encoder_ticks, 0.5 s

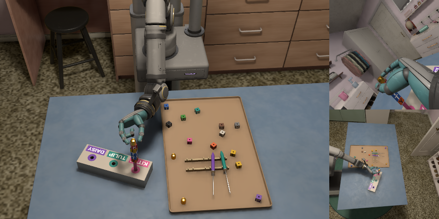R joints 9 35 3 108 28 -56 71, 651 -117 1016, 99 14 -3, 14 -99 0, 11, tips 12 23 104, 13 57 105, 5 36 57. Torso joints 515. Base. Camera 1356 -87 1852, -70 6 -71, 8 100 0
2145,2449,2083,3275,2366,1412,2856,11,12,23,104,13,57,105,5,36,57,515,0,0,2048

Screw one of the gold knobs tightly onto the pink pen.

2253,2442,2081,3286,1996,1459,3071,11,12,23,105,13,56,105,5,37,61,515,0,0,2048
